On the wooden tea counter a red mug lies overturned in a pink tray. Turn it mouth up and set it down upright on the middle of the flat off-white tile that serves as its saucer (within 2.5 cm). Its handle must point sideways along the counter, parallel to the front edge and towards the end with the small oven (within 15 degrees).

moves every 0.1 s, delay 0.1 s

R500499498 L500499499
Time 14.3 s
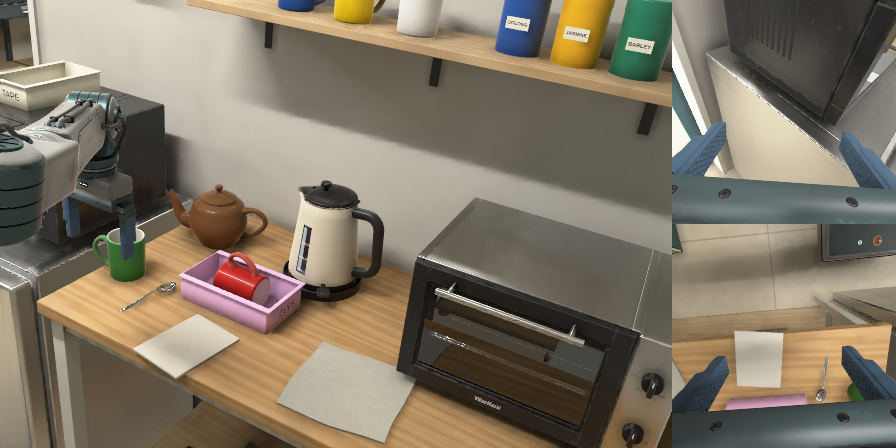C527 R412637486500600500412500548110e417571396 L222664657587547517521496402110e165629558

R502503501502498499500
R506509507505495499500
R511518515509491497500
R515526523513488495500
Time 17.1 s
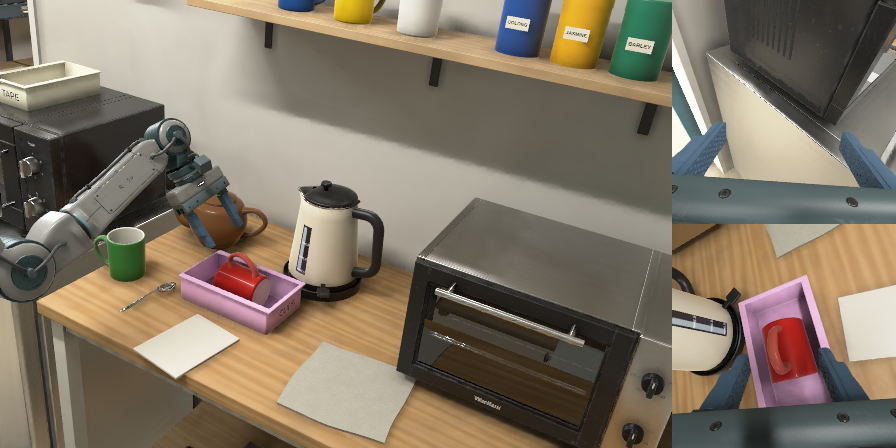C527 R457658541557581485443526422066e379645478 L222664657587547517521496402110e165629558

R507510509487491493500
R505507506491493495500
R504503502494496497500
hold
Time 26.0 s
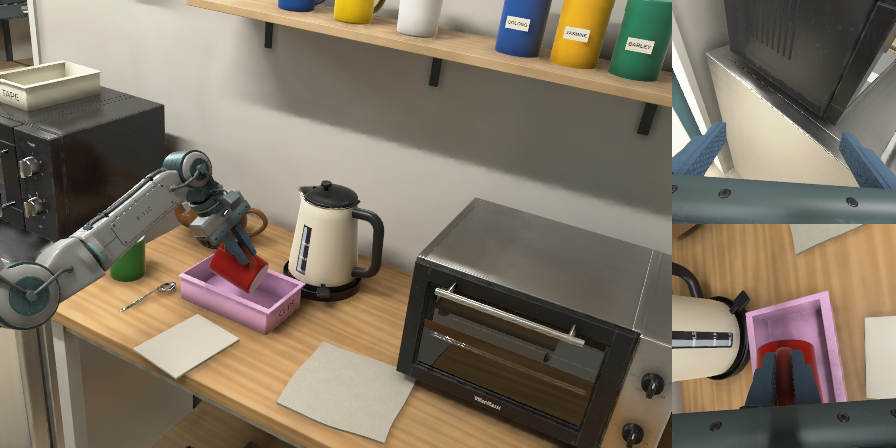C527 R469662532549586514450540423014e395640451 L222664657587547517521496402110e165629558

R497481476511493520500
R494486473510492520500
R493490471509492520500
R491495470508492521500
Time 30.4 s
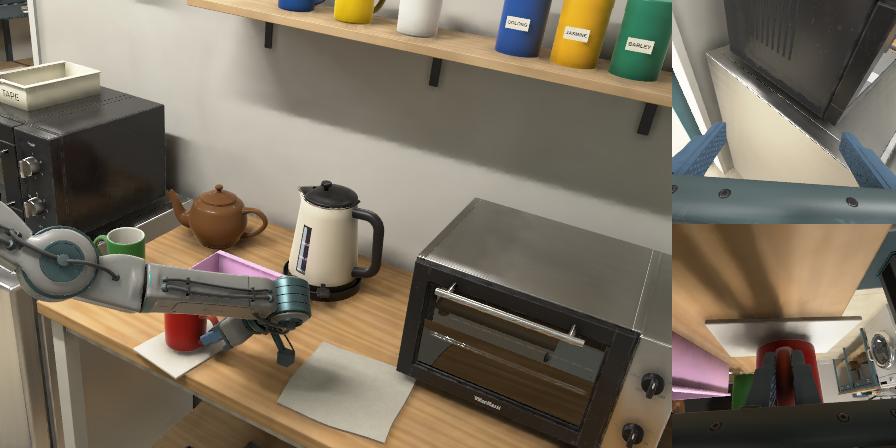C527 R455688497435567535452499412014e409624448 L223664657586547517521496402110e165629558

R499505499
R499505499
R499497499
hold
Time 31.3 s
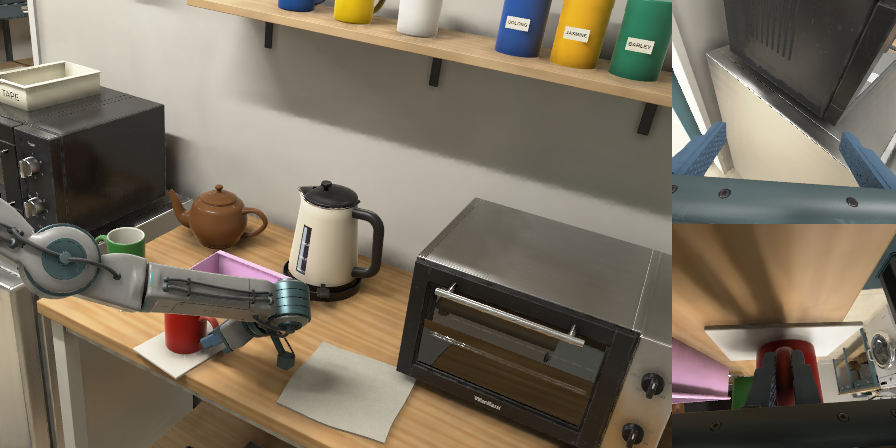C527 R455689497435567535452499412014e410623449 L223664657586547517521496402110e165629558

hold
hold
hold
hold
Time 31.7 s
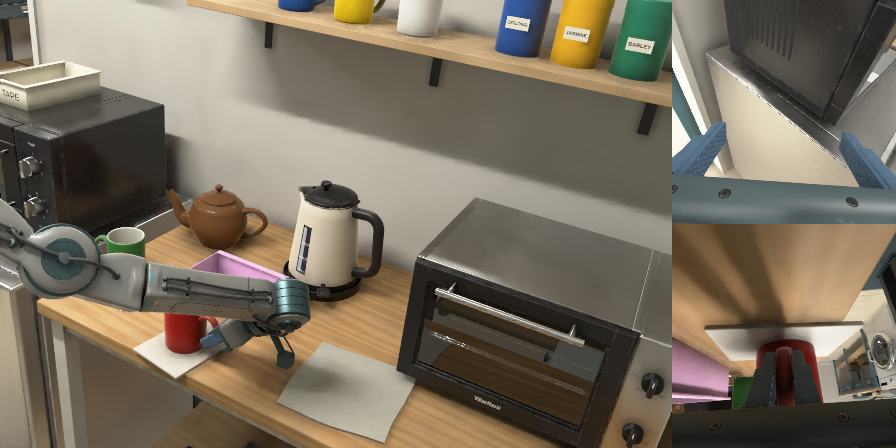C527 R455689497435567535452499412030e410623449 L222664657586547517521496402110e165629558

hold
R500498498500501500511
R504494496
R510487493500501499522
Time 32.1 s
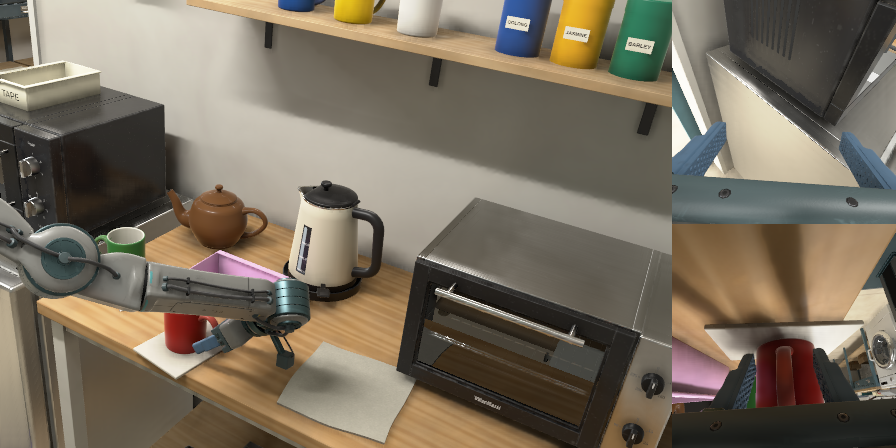C527 R455688497435567536451499413055e410623448 L222664657587547517521496402110e165629558

R516476490499500494500
R519467487498501487534
R516458485497501482500
R510452484497501481500
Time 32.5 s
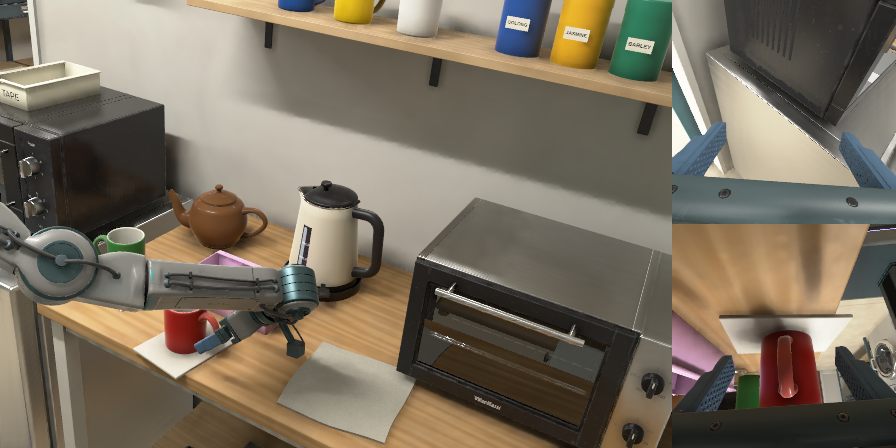C527 R461679493443575534451503413110e410622438 L223664657587547517521496402110e165629558

R503448482497501481500
R498448481497501481500
R495456482498501484500
R494465485499500488500
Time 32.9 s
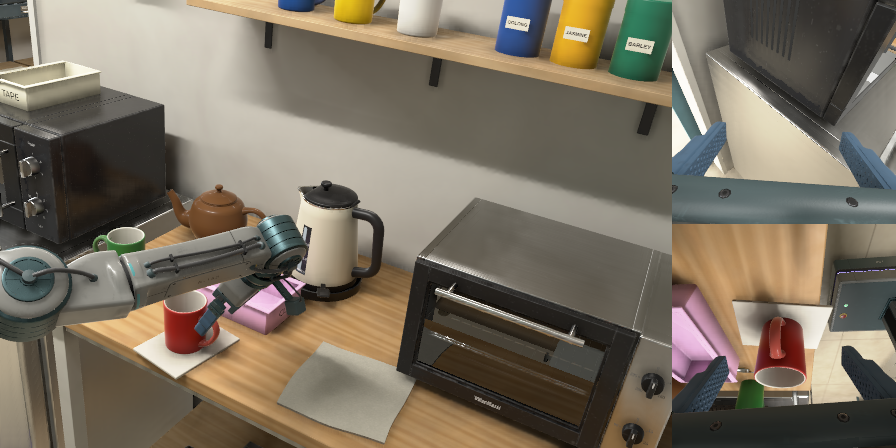C527 R462663487462587531451510413110e411614414 L222664657587547517521496402110e165629558

R495479489
hold
hold
R500499500500500500500
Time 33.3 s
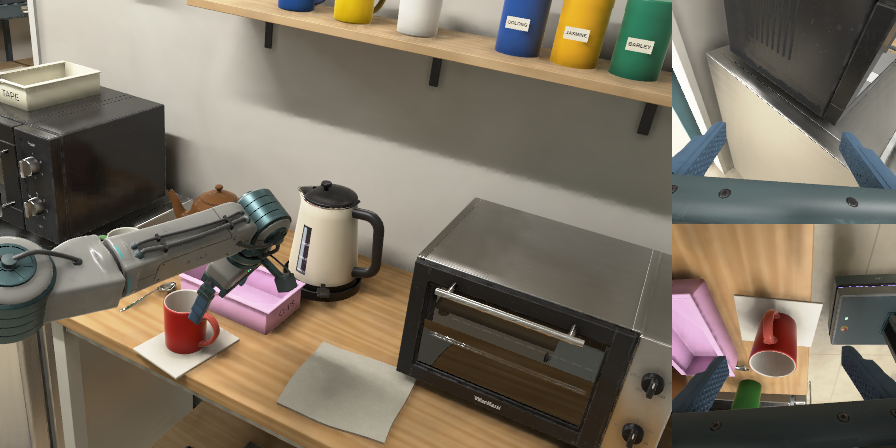C527 R460658485467589531452512413110e412608407 L222664657587547517521496402110e165629558

hold
R499498499
hold
hold
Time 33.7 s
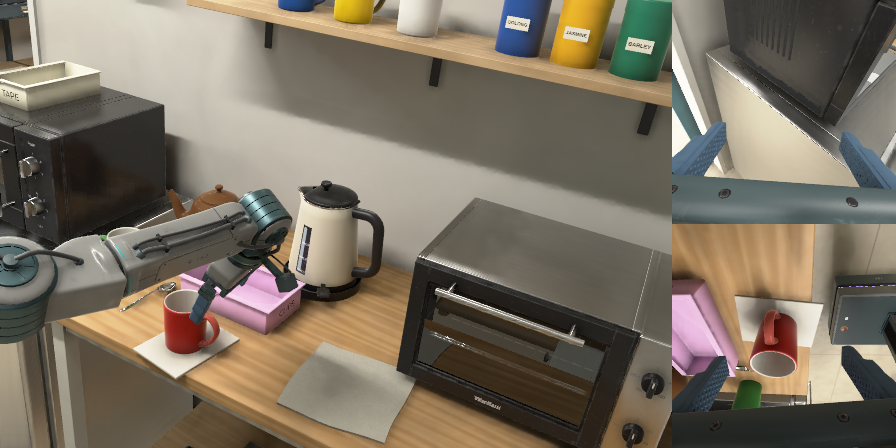C527 R460658485467589530452512413110e412608407 L223664657587547517521496402110e165629558

R499499499
hold
hold
hold
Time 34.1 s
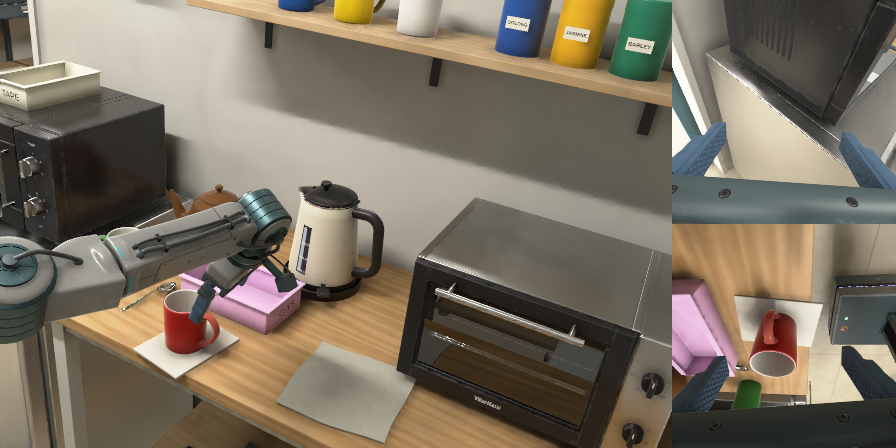C527 R460658485467589530452512413110e412608407 L223664657586547517521496402110e165629558

hold
hold
hold
hold
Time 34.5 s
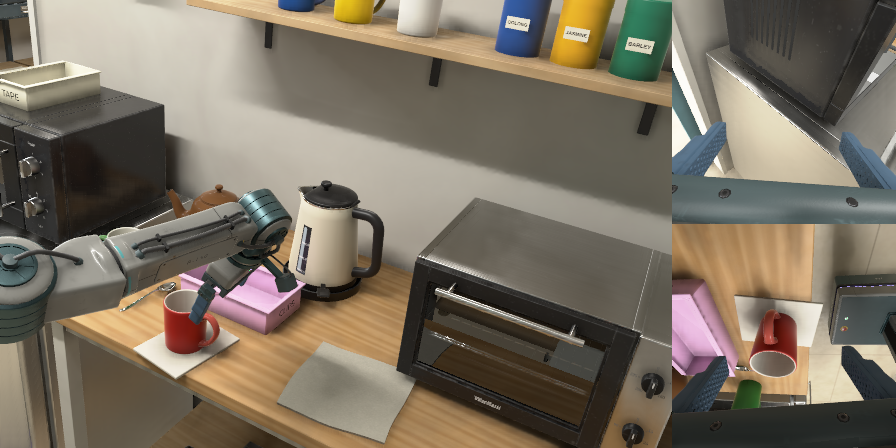C527 R460658485467589530452512413110e412608407 L222664657586547517521496402110e165629558

done
